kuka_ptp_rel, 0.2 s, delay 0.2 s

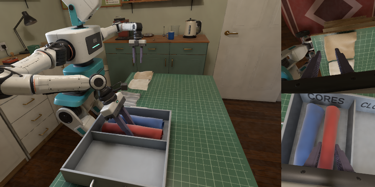R joints 71 91 -83 123 -114 59 43, 441 -415 31, 45 -3 -89, -6 -100 0, 41. L joints 108 79 -100 125 105 -86 -47, 345 287 110, -1 -20 -98, 100 -6 0, 45. Torso joints 296. Base. Camera 589 -904 508, -17 85 -50, 98 17 -5

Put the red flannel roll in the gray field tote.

R: PTP_REL {A1 -0.11, A2 -0.06, A3 -0.07, A4 -0.18, A5 -0.03, A6 -0.19, A7 0.01}
R: GRIP(51.5)
